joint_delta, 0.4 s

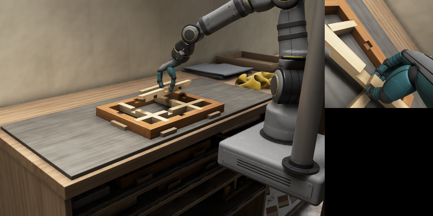R joints -135 -7 -120 118 -9 29 8, 462 110 89, -13 1 -99, 97 22 -12, 15, tips 13 25 104, 18 52 105, 3 52 105. Torso joints 481. Base. Camera -354 953 415, 67 -67 -32, -70 -71 2

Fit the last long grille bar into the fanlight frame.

R334434461462224558927485t501515495i499491497m500495498 B500500500
